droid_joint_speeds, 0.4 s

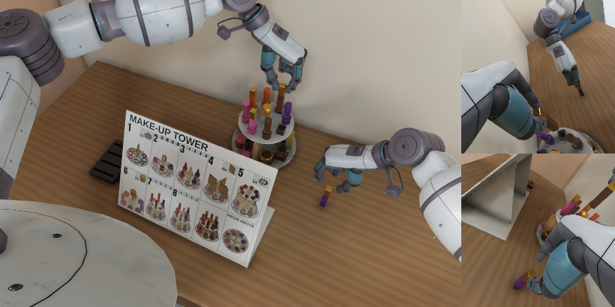R joints 91 56 -76 99 107 -57 -49, 690 -197 123, 0 7 -100, 17 98 6, 19, tips 21 31 153, 23 86 155, 9 54 92. L joints 118 32 -91 80 121 -60 -43, 798 -4 306, -1 -7 -100, -10 99 -7, 1, tips 22 -43 153, 24 -74 154, 9 -55 79. Torso joints 471. Base. Camera 134 -163 923, 54 25 -80, 40 -91 -1

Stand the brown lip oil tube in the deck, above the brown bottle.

[0.00, 0.01, 0.00, 0.00, 0.00, 0.00, 0.00, 0.84, 0.000, 0.000, 0.000, 0.000, 0.000, 0.000, 0.000, 0.000, 0.000, -0.17, -0.06, -0.02, -0.06, -0.08, 0.12, -0.08, 1.00, 0.000, 0.000, 0.000, 0.000, 0.000, 0.000, 0.000, 0.000, 0.000, -0.002, 0.000, 0.000, 0.000]
